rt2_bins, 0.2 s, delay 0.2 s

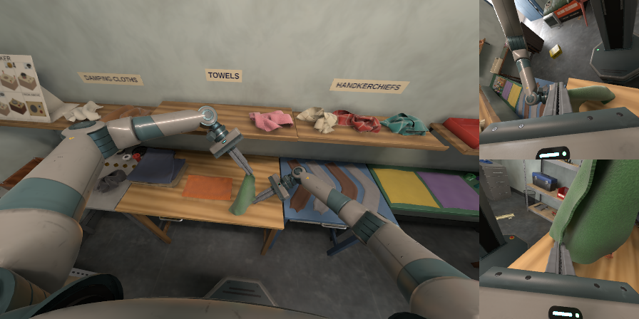R 534 -29 859, -34 80 -50, 90 43 9, 3. L 531 10 1105, -37 -65 -66, -39 76 -52, 2. Base. Camera 137 8 1606, 67 7 -74, 10 -100 0

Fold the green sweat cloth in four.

0 126 115 140 113 118 117 255 126 133 130 124 130 144 255 128 128 128
